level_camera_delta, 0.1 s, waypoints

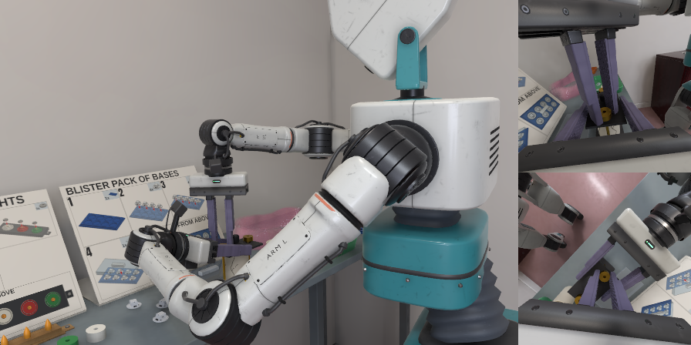R -98 313 997, 0 100 0, -99 0 11, 24. L -73 332 1025, 64 26 72, 74 0 -67, 72. Base. Camera 439, -1 15 99, 100 4 0

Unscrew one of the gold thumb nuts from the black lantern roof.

R499499500500420500486 L500500499500500500490 B500500500
